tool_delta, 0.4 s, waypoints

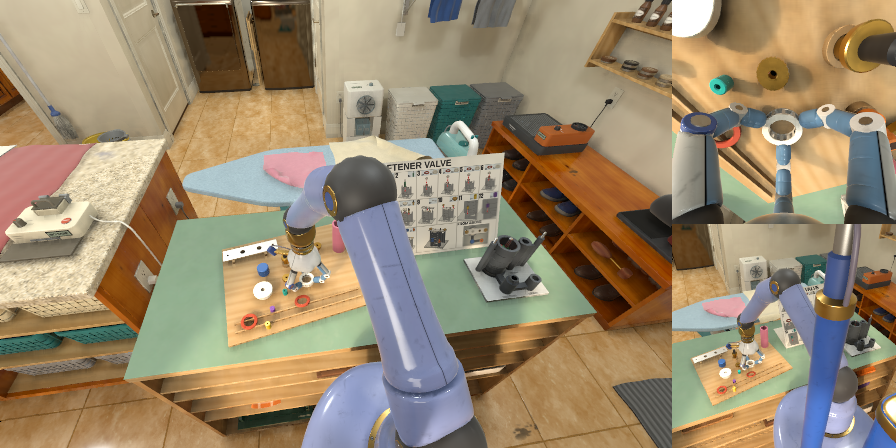R -86 736 482, 1 100 -1, 65 1 76, 39, tips 0 -30 133, 24 13 134, -23 13 134. Base. Camera 750, 0 72 69, 100 0 0

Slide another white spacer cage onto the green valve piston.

R499501488500500500484t500502498i495498497m504498497
